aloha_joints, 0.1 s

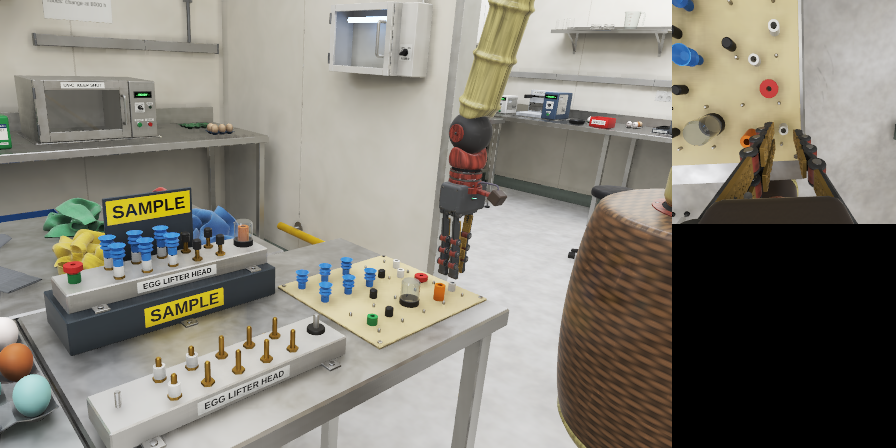R joints 4 24 46 96 0 14 -8, 487 -33 915, -1 0 -100, 7 -100 0, 27. Torso joints 411. Base. Camera -159 793 1319, 75 -59 -31, -60 -80 5
[0.073, 0.413, 0.806, 1.675, -0.006, 0.250, -0.133, 0.21, 0.411, 0.000, 0.000, 0.000]

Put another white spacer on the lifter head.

[0.074, 0.456, 0.820, 1.647, -0.007, 0.224, -0.132, 0.21, 0.411, 0.000, 0.000, 0.000]
